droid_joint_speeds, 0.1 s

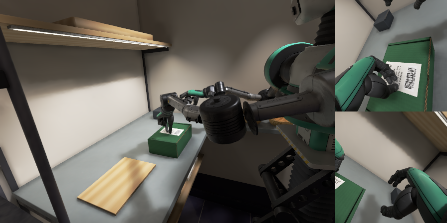R joints -6 50 0 133 4 -55 50, 497 -302 183, 57 -7 -82, 81 -11 58, 56, tips 15 11 125, 24 82 125, 7 83 125, -10 41 66, -21 39 60. L joints 76 7 -81 64 75 -52 -4, 553 -124 97, 0 -1 -100, -53 85 0, 5, tips 17 -37 125, 23 -57 125, 7 -56 125, -10 -40 66, -22 -39 59. Torso joints 355. Base. Camera 315 600 441, 30 -91 -30, -95 -29 -8

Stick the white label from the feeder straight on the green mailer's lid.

[-0.01, 0.00, 0.00, 0.01, 0.00, 0.00, 0.00, 0.42, 0.000, 0.000, 0.000, 0.000, 0.000, 0.000, 0.000, 0.000, 0.000, 0.000, 0.000, 0.000, 0.000, 0.000, 0.000, 0.04, -0.34, 0.13, -0.69, 0.18, -0.01, -0.46, 0.95, -0.020, -0.001, -0.001, 0.000, 0.000, 0.000, 0.000, 0.000, 0.000, 0.000, 0.000, 0.000, 0.000, 0.000, 0.000, 0.000, 0.000, 0.000, 0.00]
